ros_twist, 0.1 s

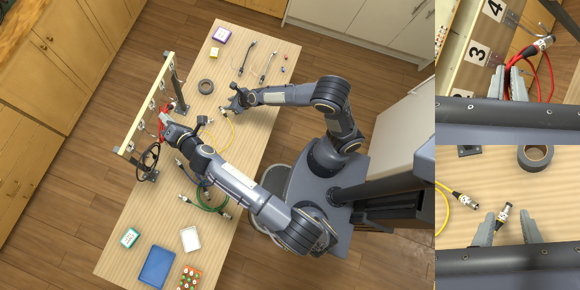R 556 -223 98, 57 -5 -82, -9 -100 0, 36. L 692 39 408, 83 -45 -33, -48 -28 -83, 9. Base. Camera 403 282 1222, 11 -26 -96, -93 -37 -1

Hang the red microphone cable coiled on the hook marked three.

right_twist: {linear: {x: 0.000, y: 0.000, z: 0.000}, angular: {x: 0.00, y: 0.00, z: 0.00}}
right_gripper: {position: 0.036}
left_twist: {linear: {x: 0.030, y: 0.016, z: -0.043}, angular: {x: 0.00, y: 0.00, z: 0.00}}
left_gripper: {position: 0.000}
cmd_vel: {linear: {x: 0.000, y: 0.000}, angular: {z: 0.00}}
